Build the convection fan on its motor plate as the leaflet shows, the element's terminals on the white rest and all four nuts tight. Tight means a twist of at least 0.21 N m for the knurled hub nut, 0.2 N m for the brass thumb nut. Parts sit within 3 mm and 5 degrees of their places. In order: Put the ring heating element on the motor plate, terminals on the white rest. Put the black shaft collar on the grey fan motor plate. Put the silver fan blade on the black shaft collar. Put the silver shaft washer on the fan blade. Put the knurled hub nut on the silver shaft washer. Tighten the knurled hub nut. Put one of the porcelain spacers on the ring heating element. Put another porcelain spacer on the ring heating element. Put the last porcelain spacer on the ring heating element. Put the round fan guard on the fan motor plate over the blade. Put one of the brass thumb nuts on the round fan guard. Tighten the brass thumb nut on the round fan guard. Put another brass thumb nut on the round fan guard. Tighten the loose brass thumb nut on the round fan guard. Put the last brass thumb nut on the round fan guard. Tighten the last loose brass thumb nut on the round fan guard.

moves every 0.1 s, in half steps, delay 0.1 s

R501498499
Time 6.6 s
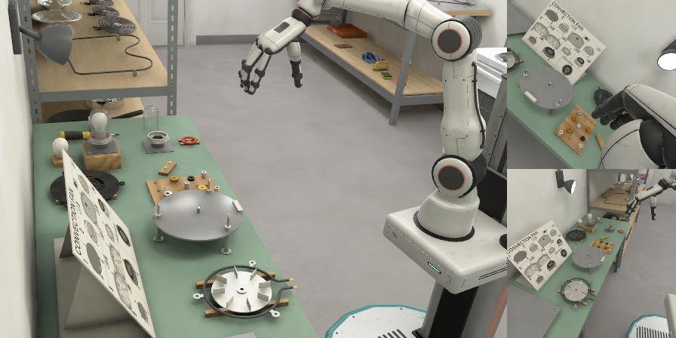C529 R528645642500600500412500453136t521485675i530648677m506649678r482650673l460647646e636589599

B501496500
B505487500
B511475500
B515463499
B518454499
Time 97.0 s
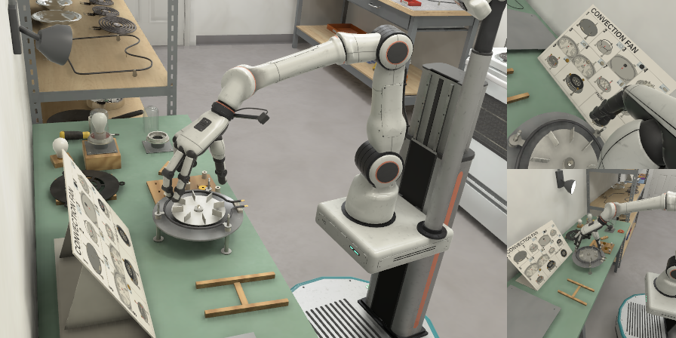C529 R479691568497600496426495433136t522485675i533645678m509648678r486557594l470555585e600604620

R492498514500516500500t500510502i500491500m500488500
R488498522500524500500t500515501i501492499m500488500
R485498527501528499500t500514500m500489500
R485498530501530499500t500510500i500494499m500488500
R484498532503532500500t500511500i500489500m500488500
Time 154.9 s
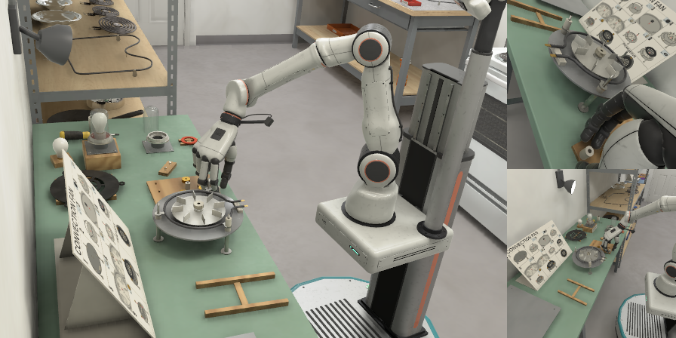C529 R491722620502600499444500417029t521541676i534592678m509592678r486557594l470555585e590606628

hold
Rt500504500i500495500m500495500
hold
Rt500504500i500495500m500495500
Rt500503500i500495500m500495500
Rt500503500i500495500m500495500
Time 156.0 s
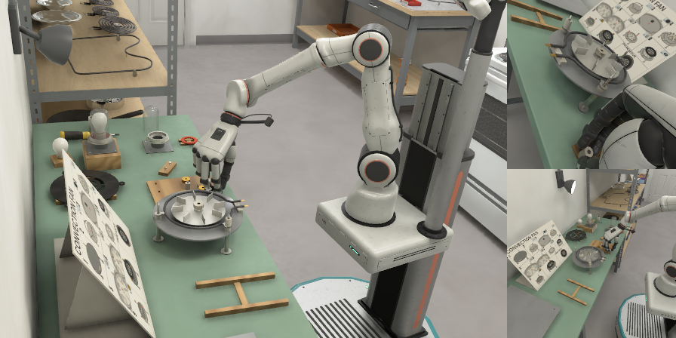C529 R491722620502600499444500417008t522549677i534578678m509579679r486557594l470555585e590606628

Rt500505498i499498499m500498498r500500499l500501499
Rt501509496i499497498m499496497r500500496l501500496
Rt501510497l501501496
Rt500506499i499497499m500496499r500500496l501501496
Rt500505499r500500496l501501496
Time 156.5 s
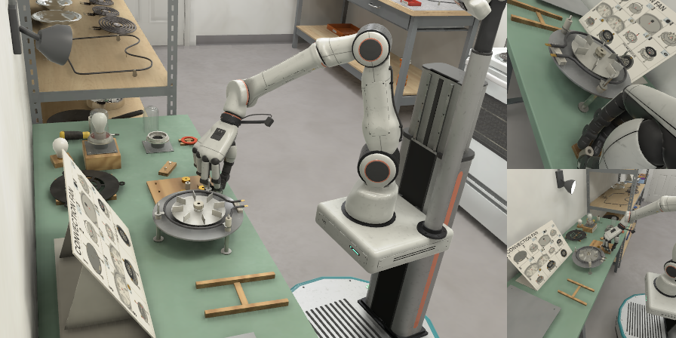C529 R491722620502600499444500417005t522551676i534577678m508578678r486557590l470556581e590606628

Rm500497499r500500496
Rr500501496l500501497
Rr500501496l500501497
hold
Rr499501497l500501497
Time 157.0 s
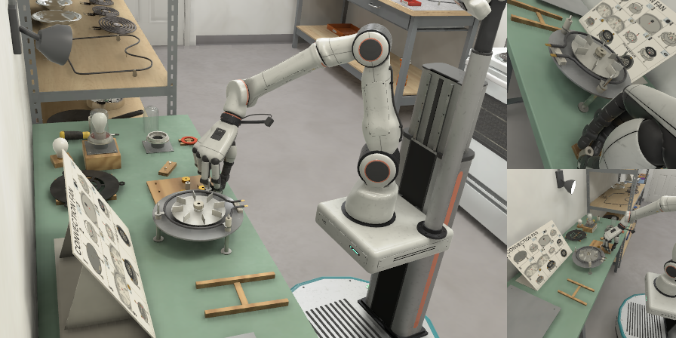C529 R491722620502600499444500417006t521550676i534577678m509578678r486557584l470558576e590606628

R500496500
R500490500
R500484500r500502499l500501499
R501478501
R503476500
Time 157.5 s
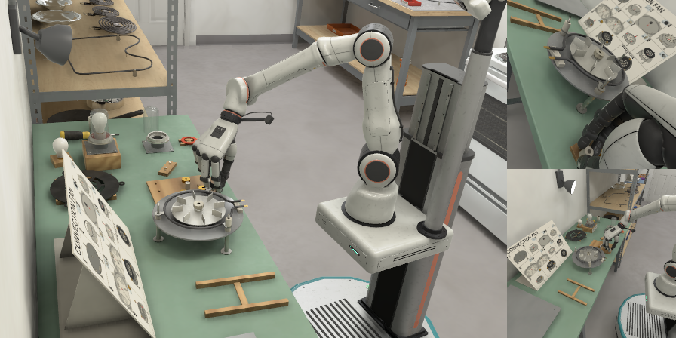C529 R491719620501600499445500417006t521550676i534577678m509578678r486559581l469559573e592606627

R501476499r500502499
R500482500
hold
hold
hold
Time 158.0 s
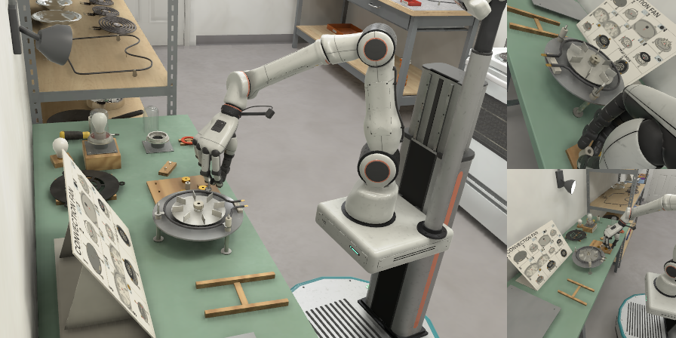C529 R491715620502600499444500417006t521550676i534577678m509578678r486561580l469559573e593605627

hold
hold
R501498499
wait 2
R501500499
hold
R501494499
R501472499
R498446496
R491424486500502500500
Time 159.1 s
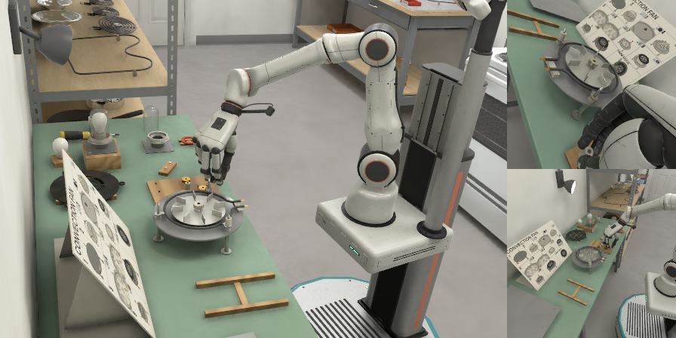C529 R491711619502600499444500417006t521550676i534577678m509578678r486561580l469559573e594605626

R484416471500504500500
R472424451500506500500t501507498m500497498r499500499
R460440432500506500500t501506498
R454466421500508500500t501507498
R451484412499510501500t501507498i499496499
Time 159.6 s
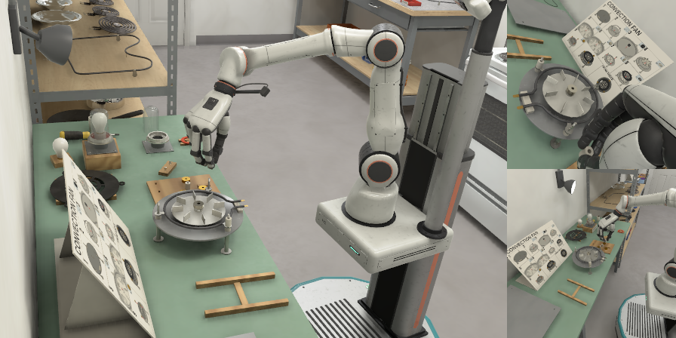C529 R484692607502600499441500420005t521551676i534577678m509578678r485561580l469559573e598604624

R450494411499510504500t501508497i499496498m500496498
R450498411499510504500
R448498409499510504500t501508498
R448500412497510506500
R450500414497510506500
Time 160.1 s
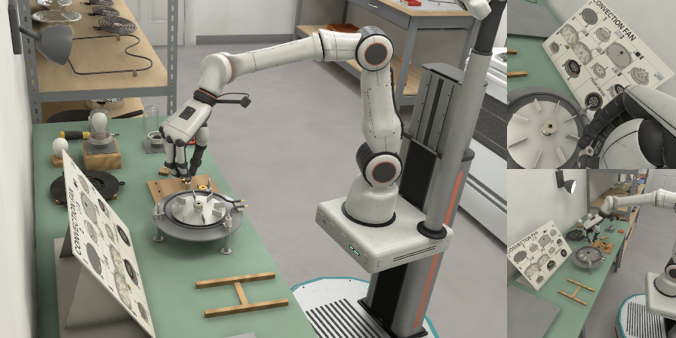C529 R468691580501600499433500426005t521551676i534577678m509578678r485561580l469559573e586607619

R451500415497508506500
R457498426497508506500
R464500439499508504500
R473500453
R479500464497504503500
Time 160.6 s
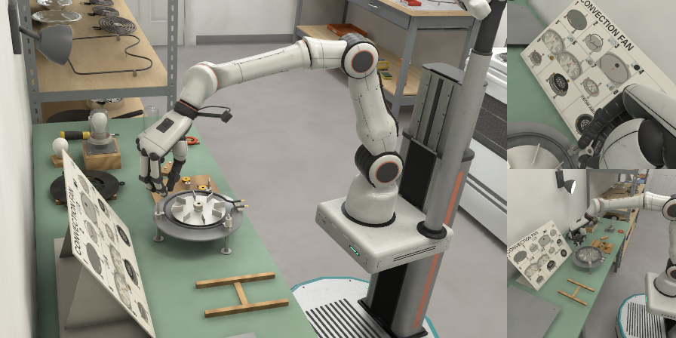C529 R457691562500600499428500431005t521551676i534577678m509578678r485561580l469559573e577610614

R490498482
hold
Rt500506498m500497499
Rt500504498i499497499
Rt500505499
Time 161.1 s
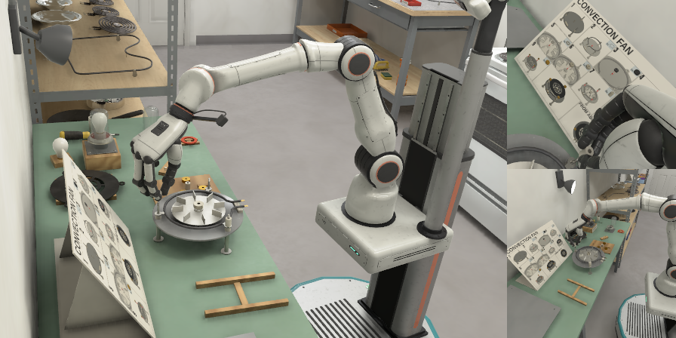C529 R455691558499600498427498432005t521551676i534577678m509578678r485561580l469559573e575611613

Rt501505499
R502498504i500498500
hold
hold
hold
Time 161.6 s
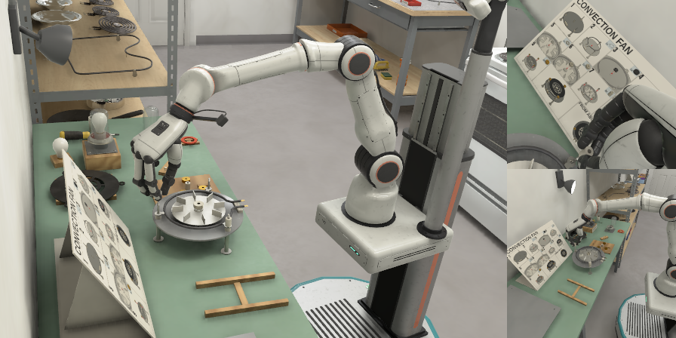C529 R455691559499600498427498432006t521551676i534577678m509578678r485561580l469559573e575611613

R501502501
R501506501499500501500
R500508503
R500506503497500500500
R501506501
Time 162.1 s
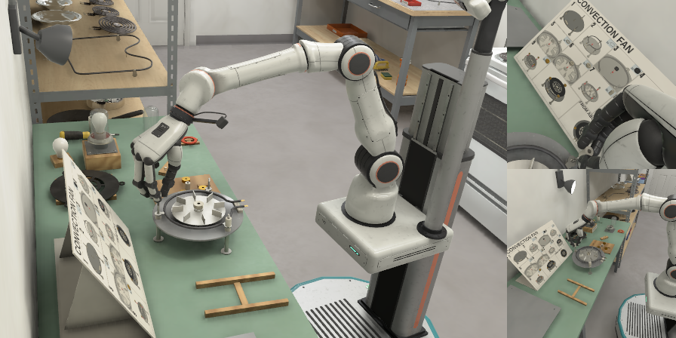C529 R455693559498600497427497432006t521551676i534577678m509578678r485561580l469559573e575611613

R501504501
R501504501
R501504501
R501504501
R503504500
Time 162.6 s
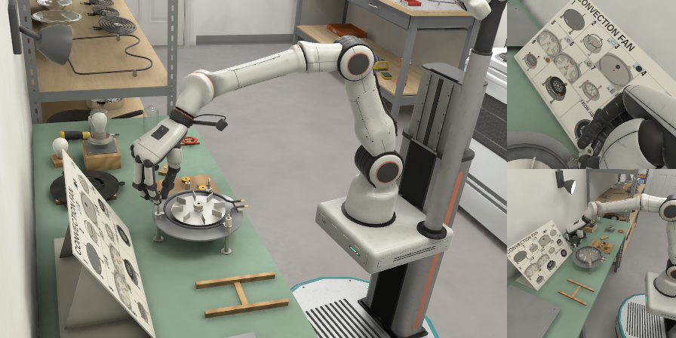C529 R455694559499600497427497432006t521551676i534577678m509578678r485561580l469559573e574611613

hold
R501500501
hold
hold
R503510503
R504522501
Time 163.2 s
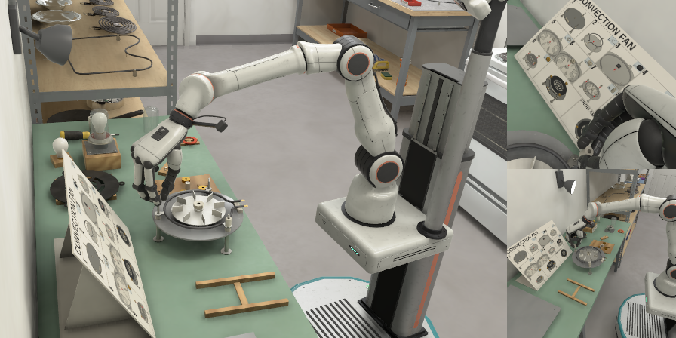C529 R455695559499600497427497432006t521551676i534577678m509578678r485561580l469559573e574612613

R503528500
R501524501
R501518501
R501510501
hold
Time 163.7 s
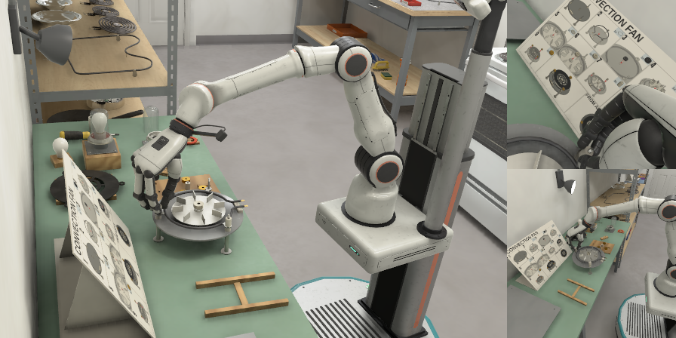C529 R455702559499600497427497432006t521551676i534577678m509578678r485561580l469559573e573612612

R501500501
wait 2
Rt501504499m500498499
Rt500501500i500499500m500499500
Rt500499500i500501500m500501500
Rt500499500i500502500m500501500
Rt500498500i500502500m500502500
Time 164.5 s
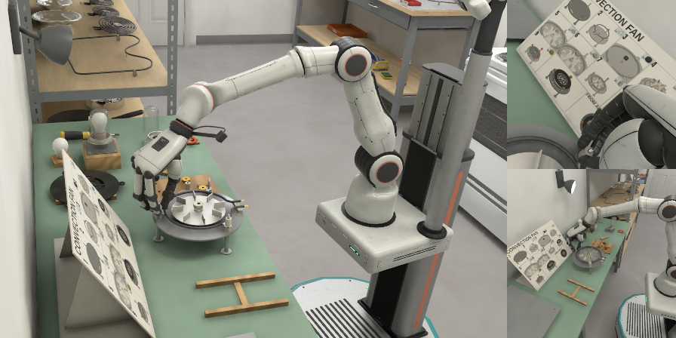C529 R455702559499600497427497432008t521549676i534578678m509579678r485561580l469559573e573612612

Rt500497500i500503500m500503500
Rt500495500i500507500m500508500r500499502l500499502
Ri500508500r500498506l500500504
Rt500499500r500498505l500499505
Rr500498509l502497508
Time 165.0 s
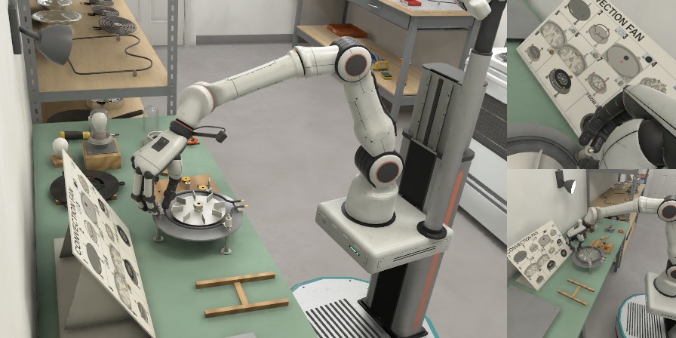C529 R455702559499600497427497432021t521544676i534586678m509587678r485559584l468559576e573612612

Rl502497505
Ri499500500r500499507l501498504
R501494501r500500503l500500503
R501474501r500500502
R503452506500502500500l501500502
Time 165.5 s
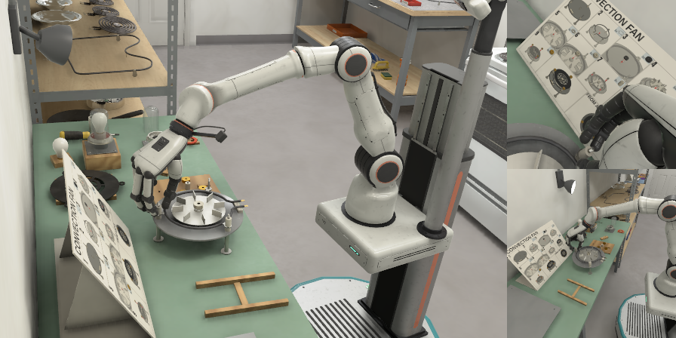C529 R455702559499600497427497432021t521545676i533588678m509587678r486557593l469556584e573612613

R506436528500508500500
R513436556500514503500
R521456583496520513500
R527480600493524521500
R530494611492526520500
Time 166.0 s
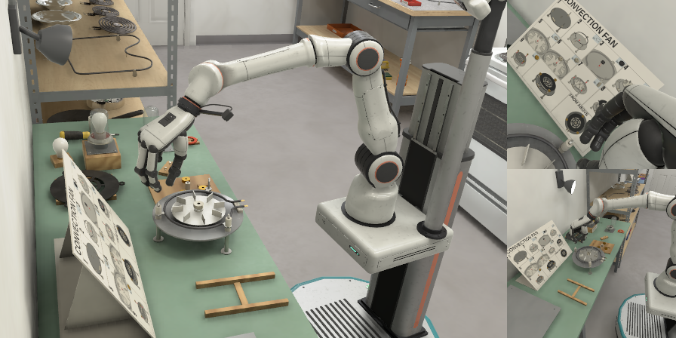C529 R457688569494600496421492439021t521545676i533588678m509587678r486557594l470556585e584608617

R527498611496528513500
R524504608500528503500
R523508607501528499500
R521522606503526491500
R518536603504526484500
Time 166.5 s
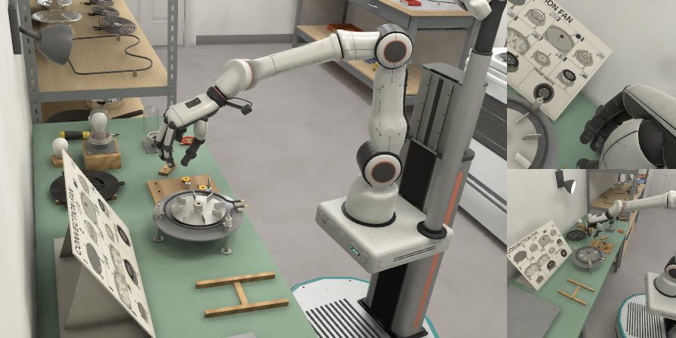C529 R463688599482598494409481463021t521545676i533588678m509587678r486557594l470556585e602604622

R514556590504522476500
R509572575503520470500
R506578552505514477500
R505574532504508490500
R505564515
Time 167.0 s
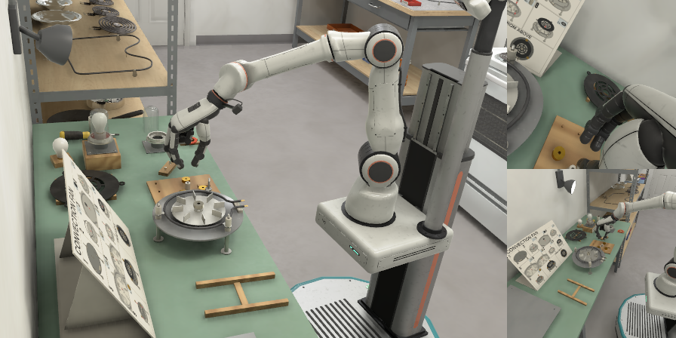C529 R467704621500600497402499481021t521545676i533588678m509587678r486557594l470556585e596605624

R502548507
R501524501
R503506500
hold
hold
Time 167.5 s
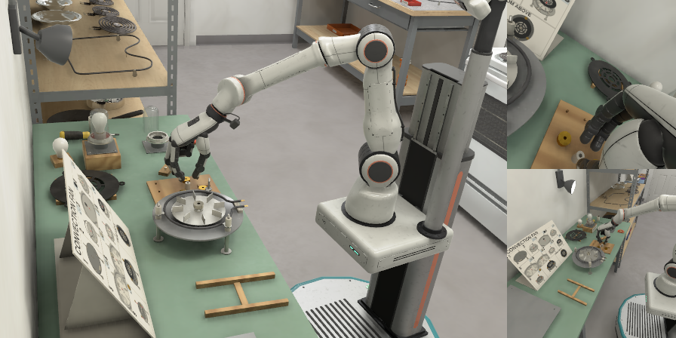C529 R468714623501600498402501482021t521545676i533588678m509587678r486557594l470556585e591606624

hold
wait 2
R500500497
hold
R501498499
hold
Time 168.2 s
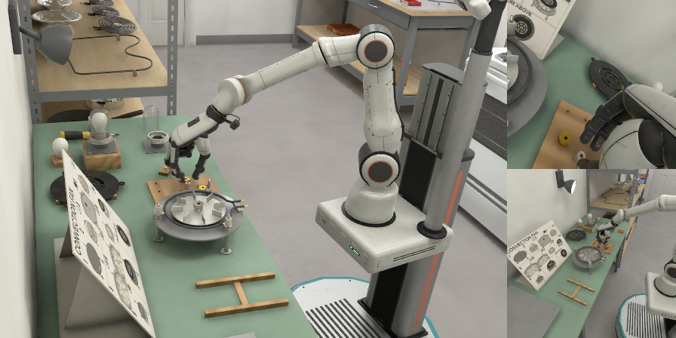C529 R468714623501600498402501482021t521545676i533588678m509587678r486557594l470556585e591606624

hold
R501508501
R501518501500502500500
R501524501
R501522501
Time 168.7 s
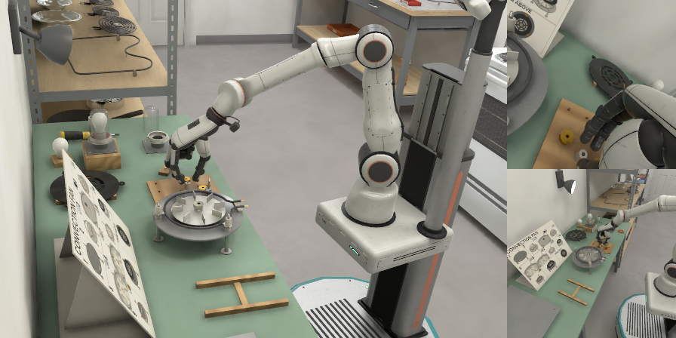C529 R468717623501600498401501483021t521545676i533588678m509587678r486557594l470556585e591606624

R501518501
R500512500
R501508499
hold
hold
